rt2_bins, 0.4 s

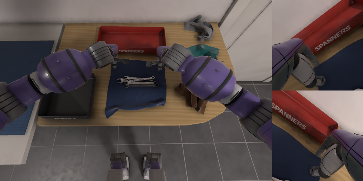R 512 -109 27, 3 0 -100, 100 0 3, 17, tips 15 24 124, 15 69 125, 7 43 74, -10 40 66. L 524 99 26, 4 0 -100, -100 0 -4, 17, tips 15 -24 124, 15 -69 125, 6 -44 75, -10 -40 67. Base. Head 0 66. Camera 139 0 558, 41 0 -91, 0 -100 0

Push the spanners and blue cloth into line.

0 127 128 121 128 128 128 210 128 128 128 128 128 128 128 128 128 128 128 128 128 128 121 128 128 128 209 128 128 128 128 128 128 128 128 128 128 128 128 128 128 128 128 128
